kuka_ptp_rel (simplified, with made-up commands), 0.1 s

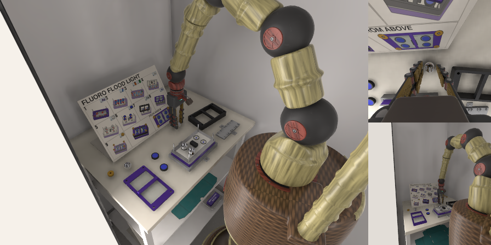R joints 29 33 28 93 0 26 -9, 522 -266 34, 0 0 -100, -33 -94 0, 40. Torso joints 338. Base. Camera 166 514 775, 29 -70 -66, -93 -38 0

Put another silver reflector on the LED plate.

PTP_REL {A1 0.02, A2 0.14, A3 0.04, A4 -0.08, A5 -0.02, A6 -0.10, A7 -0.01}
GRIP(21.7)
